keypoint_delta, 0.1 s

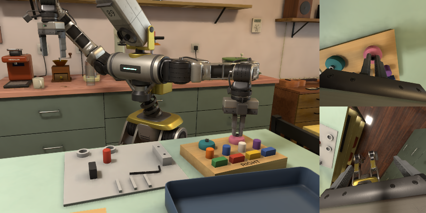R -423 85 1069, 0 100 0, -83 0 56, 110. L 277 334 869, 0 100 0, 99 0 -10, 12. Base. Camera 408, 0 27 96, 100 -1 0

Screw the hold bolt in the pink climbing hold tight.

R500500500 L501501500488500498511500500 B500500500
